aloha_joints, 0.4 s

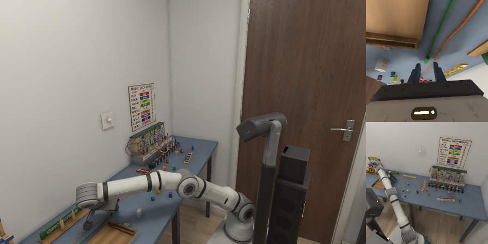R joints -61 49 39 -36 110 -68, 469 489 35, 34 -53 -78, 85 53 0, 32. Torso joints 148. Base. Camera -205 836 622, 59 -76 -27, -79 -61 -1
[-1.068, 0.850, 0.676, -0.627, 1.918, -1.188, 0.29, 0.148, 0.000, 0.000, 0.000]

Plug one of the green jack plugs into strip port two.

[-1.078, 0.853, 0.747, -0.655, 1.875, -1.151, 0.29, 0.148, 0.000, 0.000, 0.000]
